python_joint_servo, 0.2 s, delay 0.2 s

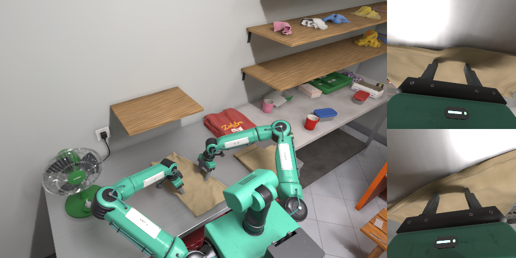R joints 119 32 -118 105 -59 60 -35, 549 -77 878, -3 27 -96, -100 -9 1, 64. L joints 120 34 -119 111 -64 57 -21, 533 88 876, 2 -27 -96, 100 9 0, 66. Torso joints 463. Base. Camera -277 445 1974, 69 -38 -61, -48 -88 1
right.servo_j([2.075, 0.554, -2.067, 1.839, -1.033, 1.039, -0.612])
right.gripper.move(0.064)
left.servo_j([2.102, 0.601, -2.080, 1.938, -1.121, 0.997, -0.358])
left.gripper.move(0.066)
torso.move(0.463)
base.move(0.000, 0.000, 0.000)

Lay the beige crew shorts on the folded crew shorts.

right.servo_j([2.061, 0.553, -2.075, 1.841, -1.047, 1.024, -0.609])
left.servo_j([2.098, 0.593, -2.102, 1.939, -1.127, 0.972, -0.360])
torso.move(0.464)
